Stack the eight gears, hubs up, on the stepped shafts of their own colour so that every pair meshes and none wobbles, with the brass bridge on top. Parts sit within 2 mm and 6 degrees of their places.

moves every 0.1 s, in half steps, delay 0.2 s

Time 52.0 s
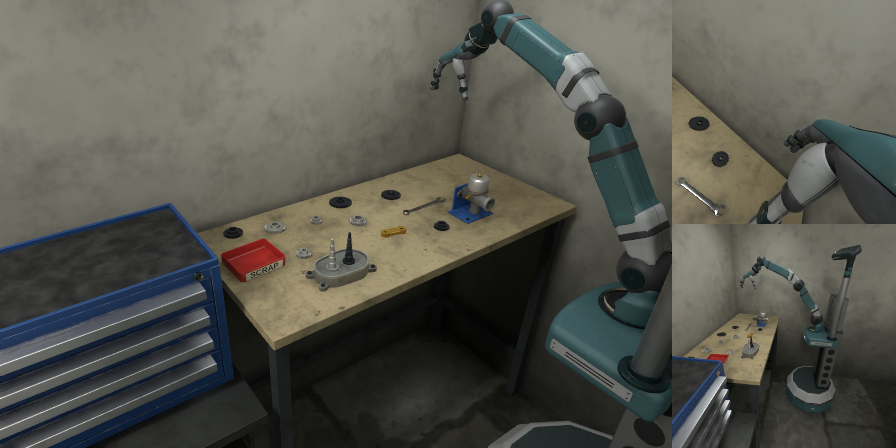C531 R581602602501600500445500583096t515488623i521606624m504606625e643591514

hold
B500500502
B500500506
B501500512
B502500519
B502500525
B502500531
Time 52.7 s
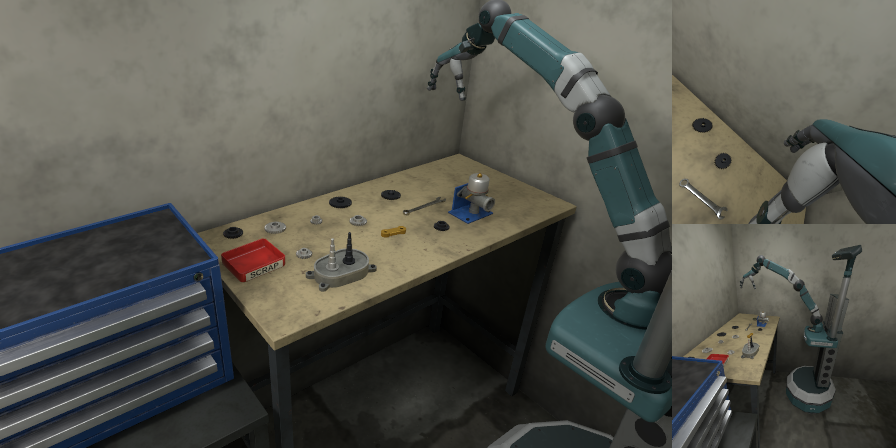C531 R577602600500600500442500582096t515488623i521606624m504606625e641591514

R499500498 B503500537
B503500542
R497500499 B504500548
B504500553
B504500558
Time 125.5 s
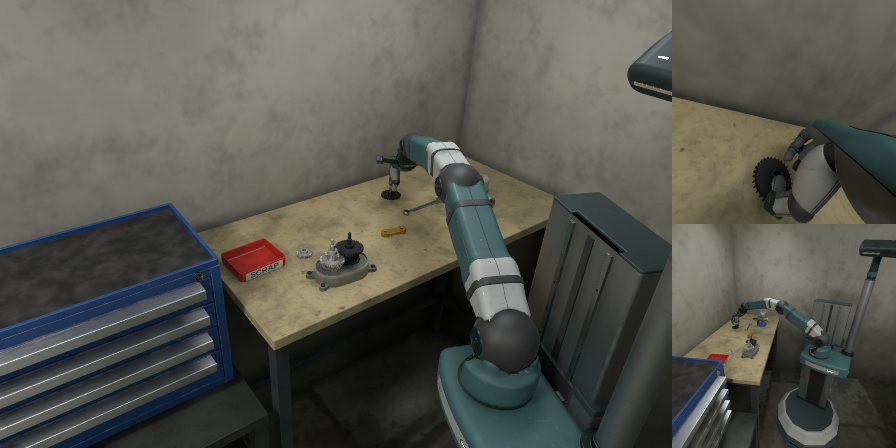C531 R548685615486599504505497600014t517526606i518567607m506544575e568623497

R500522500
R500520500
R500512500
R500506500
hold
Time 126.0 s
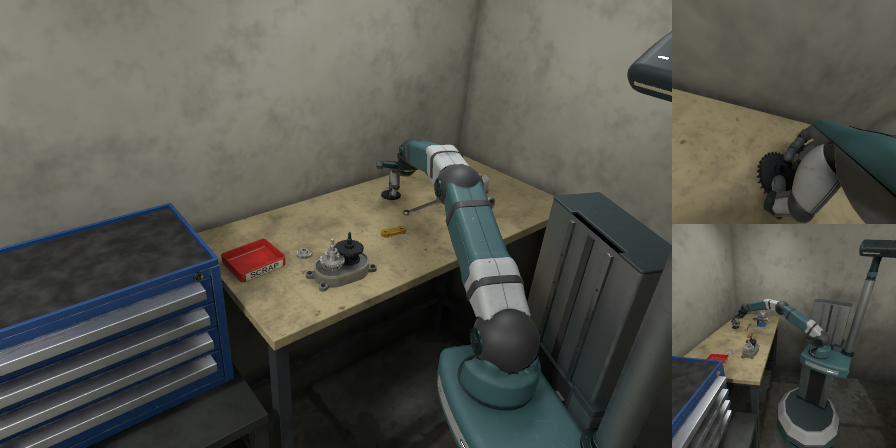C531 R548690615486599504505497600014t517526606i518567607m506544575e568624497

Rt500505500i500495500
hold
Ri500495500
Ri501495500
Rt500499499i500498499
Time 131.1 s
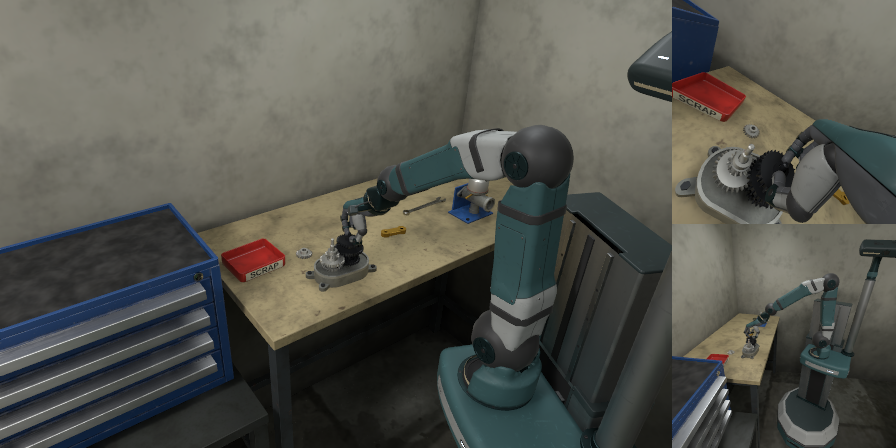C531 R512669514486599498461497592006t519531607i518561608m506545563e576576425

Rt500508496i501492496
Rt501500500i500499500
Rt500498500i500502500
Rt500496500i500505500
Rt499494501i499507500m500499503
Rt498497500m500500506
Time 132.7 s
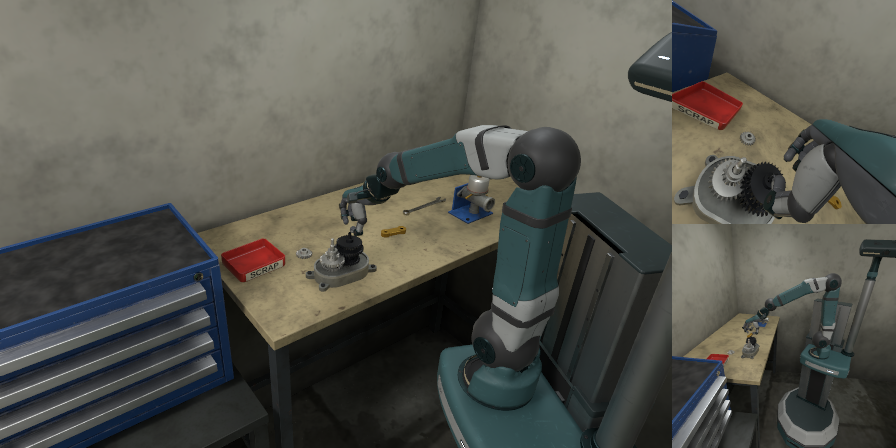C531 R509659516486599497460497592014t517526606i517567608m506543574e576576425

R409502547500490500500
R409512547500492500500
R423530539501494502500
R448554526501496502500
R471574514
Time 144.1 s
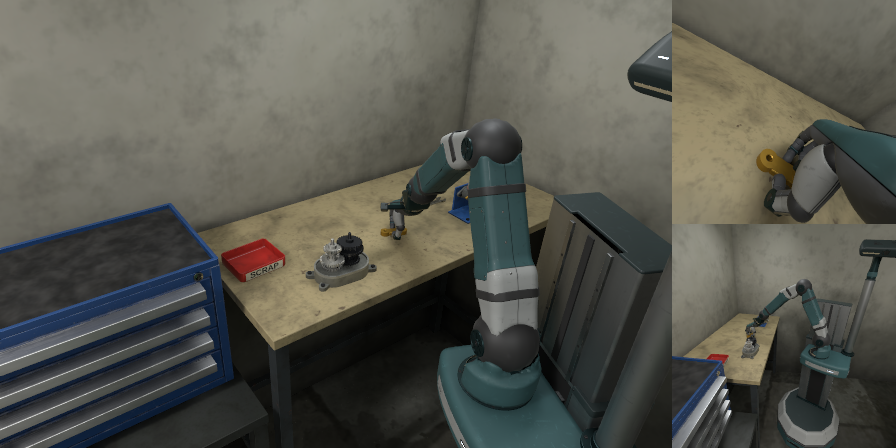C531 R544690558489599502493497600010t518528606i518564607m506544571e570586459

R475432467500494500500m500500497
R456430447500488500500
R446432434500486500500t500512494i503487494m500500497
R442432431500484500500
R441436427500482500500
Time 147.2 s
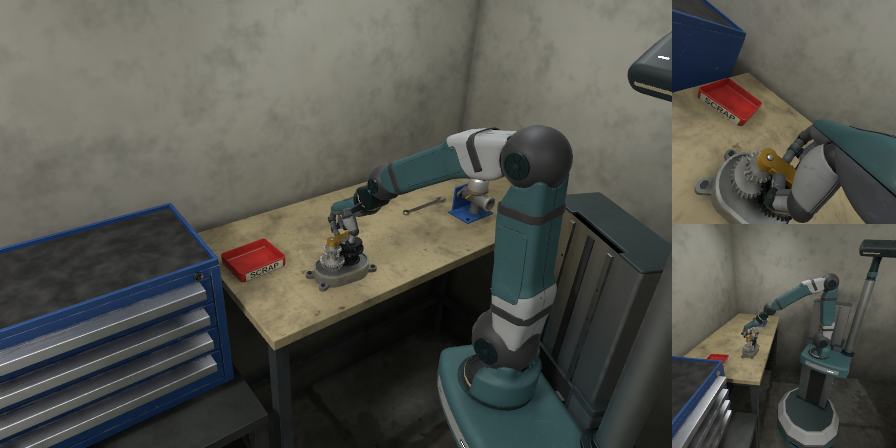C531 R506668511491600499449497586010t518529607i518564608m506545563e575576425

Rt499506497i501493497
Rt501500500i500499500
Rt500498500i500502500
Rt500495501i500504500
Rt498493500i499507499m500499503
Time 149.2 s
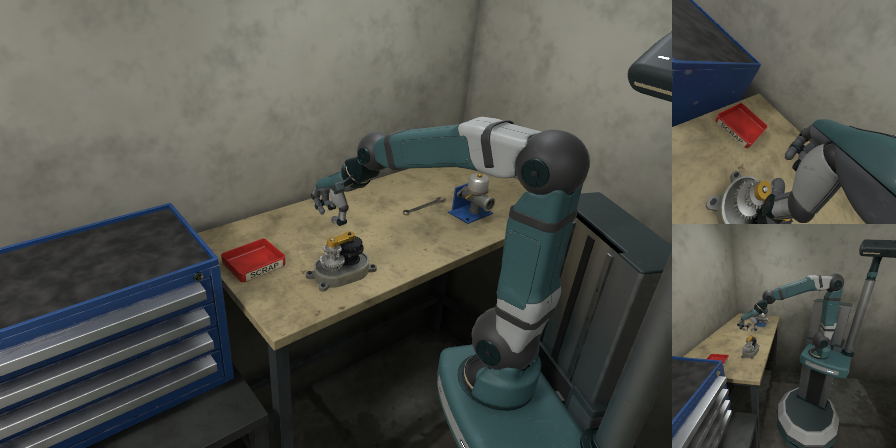C531 R496647502495600500434497575019t517523606i517571607m506544574e579576420

R460482467503482497500
R473488477502488499500
R483494485
R492496492500498500500
hold
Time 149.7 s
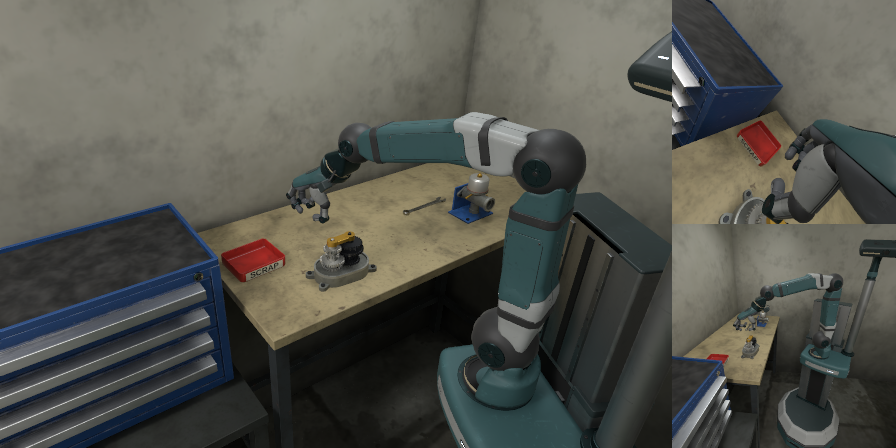C531 R487643495498600502424497565019t517523606i517571607m506544574e579576421

hold
hold
hold
hold
hold
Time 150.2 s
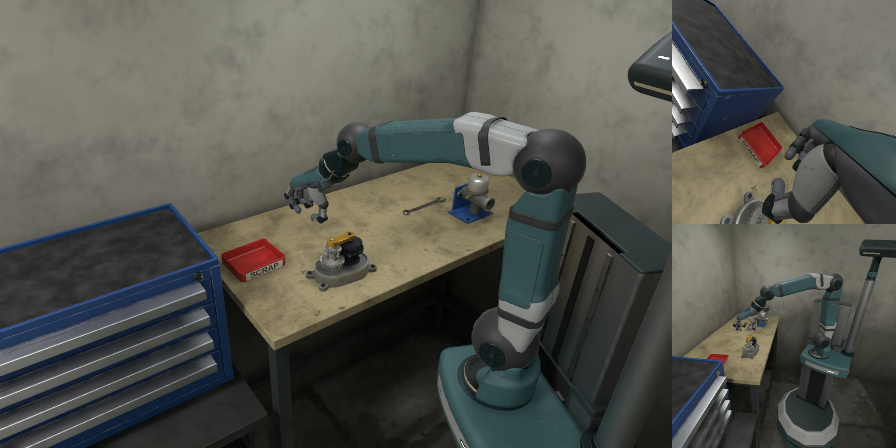C531 R487642495498600502424497565019t517523606i517571607m506544574e579576421

hold
hold
hold
hold
hold
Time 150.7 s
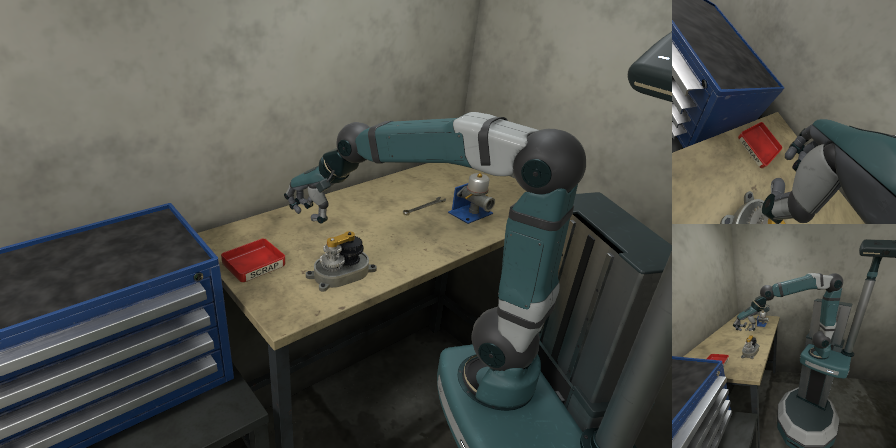C531 R487642495498600502424497565019t517523606i517571607m506544574e579576421

done
